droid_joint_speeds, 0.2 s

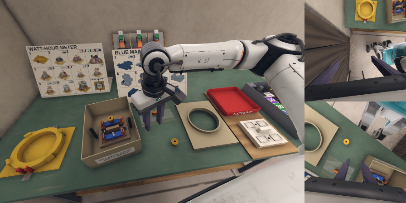R joints 97 37 -91 116 -83 91 64, 386 -121 117, 0 0 -100, -25 97 0, 44. L joints 150 -8 73 97 27 99 76, 139 506 412, 0 0 -100, 0 -100 0, 128. Torso joints 372. Base. Head -20 44. Camera 147 -28 485, 68 -25 -69, -34 -94 0

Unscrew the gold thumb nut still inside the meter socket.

[0.08, -0.67, 0.01, -0.83, 0.09, 0.03, 1.89, 0.66, 0.00, 0.00, 0.00, 0.02, 0.00, -0.01, 0.00, 0.00, 0.005, 0.000, 0.000, 0.00, 0.00, 0.00]
